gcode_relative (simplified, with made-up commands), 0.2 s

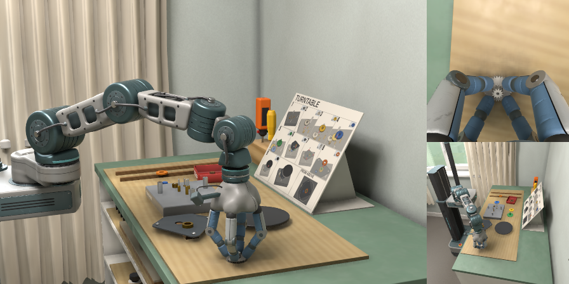R 437 -577 32, 0 0 -100, 54 84 0, 26, tips 0 -22 157, 22 0 157, 0 22 158, -22 0 157. Base. Camera -41 -1891 578, 30 93 -21, 95 -32 -2

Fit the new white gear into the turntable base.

G91 G1 X0.0 Y0.0 Z0.0 A0.0 B0.0 C0.0 S23.0
M100 (thumb) 0.0 2.0 0.0
M100 (index) -1.9 0.0 0.0
M100 (middle) 0.0 -2.8 0.3
M100 (ring) 2.4 0.0 0.0
